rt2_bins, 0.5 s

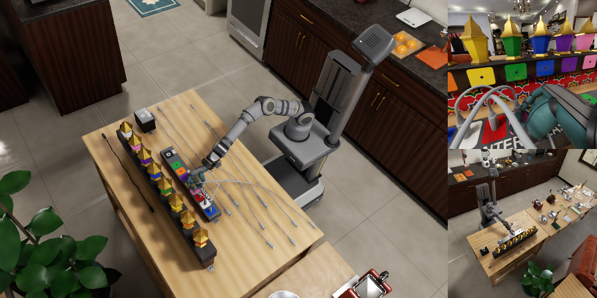R 761 48 52, 46 60 -65, 82 -58 5, 2, tips 18 28 91, 15 48 93, 6 38 55. Base. Camera 1178 745 1444, -38 -47 -80, -82 57 5

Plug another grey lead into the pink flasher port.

0 128 128 128 128 128 128 225 127 121 130 126 137 129 128 127 131 128 128 128
